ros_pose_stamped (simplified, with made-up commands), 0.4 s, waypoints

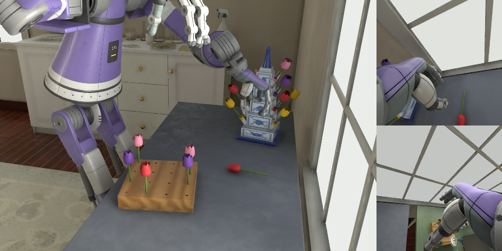R 538 -430 526, 0 0 -100, 97 -26 0, 96, tips 15 -12 123, 21 106 124, 4 106 125, -13 107 122. L 533 56 219, 3 -12 -99, -79 -62 5, 37, tips 15 -21 124, 24 -72 125, 6 -73 125, -10 -41 66. Base. Camera 836 -944 622, -43 81 -40, 88 47 1
right_pose: {position: {x: 0.5384, y: -0.4301, z: 0.5264}, orientation: {x: 0.793, y: 0.609, z: 0.000, w: 0.003}}
right_gripper: {position: 0.0960}
right_thumb: {thumb_x: 0.0149, thumb_y: -0.0120, thumb_z: 0.1231}
right_index: {index_x: 0.0211, index_y: 0.1056, index_z: 0.1242}
right_middle: {middle_x: 0.0039, middle_y: 0.1063, middle_z: 0.1253}
right_ring: {ring_x: -0.0126, ring_y: 0.1067, ring_z: 0.1216}
left_pose: {position: {x: 0.5333, y: 0.0563, z: 0.2190}, orientation: {x: 0.898, y: -0.435, z: 0.038, w: 0.047}}
left_gripper: {position: 0.0368}
left_thumb: {thumb_x: 0.0149, thumb_y: -0.0208, thumb_z: 0.1242}
left_index: {index_x: 0.0235, index_y: -0.0723, index_z: 0.1251}
left_middle: {middle_x: 0.0062, middle_y: -0.0728, middle_z: 0.1253}
left_ring: {ring_x: -0.0099, ring_y: -0.0406, ring_z: 0.0664}
base: {forward: 0.0000, left: 0.0000, turn_left: 0.000}

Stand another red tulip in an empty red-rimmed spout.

right_pose: {position: {x: 0.5383, y: -0.4301, z: 0.5262}, orientation: {x: 0.793, y: 0.609, z: 0.000, w: 0.002}}
left_pose: {position: {x: 0.5387, y: 0.0410, z: 0.1468}, orientation: {x: 0.972, y: -0.225, z: 0.019, w: 0.069}}
left_gripper: {position: 0.0367}
left_thumb: {thumb_x: 0.0150, thumb_y: -0.0207, thumb_z: 0.1242}
left_middle: {middle_x: 0.0061, middle_y: -0.0724, middle_z: 0.1253}
left_ring: {ring_x: -0.0099, ring_y: -0.0406, ring_z: 0.0667}
base: {forward: 0.0000, left: -0.0001, turn_left: 0.000}
